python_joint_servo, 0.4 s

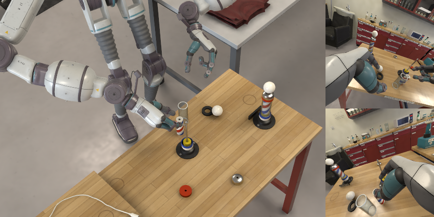R joints 57 57 -67 110 21 -22 101, 665 -119 123, 11 74 -66, 99 -13 2, 24, tips 22 27 153, 22 89 155, 8 55 92. L joints 88 52 -121 134 159 75 -11, 520 81 144, 43 -64 -64, -83 -56 0, 39, tips 22 -17 154, 21 -98 155, 9 -54 93. Torso joints 486. Base. Camera 1676 -664 1565, -57 28 -77, 51 86 -6
right.servo_j([0.995, 0.991, -1.166, 1.916, 0.362, -0.388, 1.757])
right.gripper.move(0.024)
right.move_thumb(0.022, 0.027, 0.153)
right.move_index(0.022, 0.089, 0.155)
right.move_middle(0.008, 0.055, 0.092)
left.servo_j([1.540, 0.909, -2.119, 2.338, 2.772, 1.302, -0.184])
left.gripper.move(0.039)
left.move_thumb(0.022, -0.017, 0.154)
left.move_index(0.021, -0.098, 0.155)
left.move_middle(0.009, -0.054, 0.093)
torso.move(0.486)
base.move(0.000, 0.000, 0.000)

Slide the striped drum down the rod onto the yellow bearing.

right.servo_j([1.157, 0.991, -1.354, 1.891, 0.539, -0.318, 1.594])
right.gripper.move(0.025)
right.move_thumb(0.021, 0.026, 0.153)
right.move_index(0.022, 0.090, 0.155)
right.move_middle(0.008, 0.055, 0.093)
left.servo_j([1.541, 0.910, -2.119, 2.339, 2.773, 1.302, -0.185])
left.move_middle(0.009, -0.055, 0.092)
